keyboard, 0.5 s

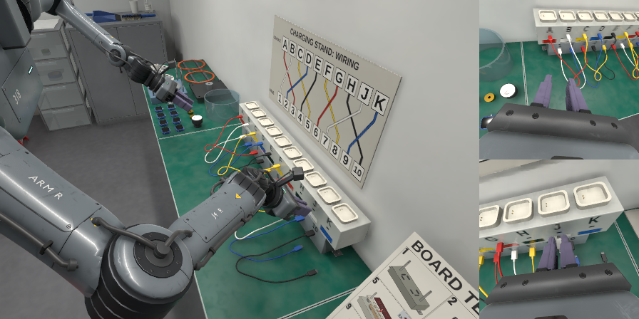R 173 588 542, 72 64 27, 35 1 -94, 12. L -191 527 1011, 77 64 1, 1 0 -100, 30. Base. Camera 713, 0 61 79, 100 -1 0

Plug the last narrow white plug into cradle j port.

R> d12 w2 x11
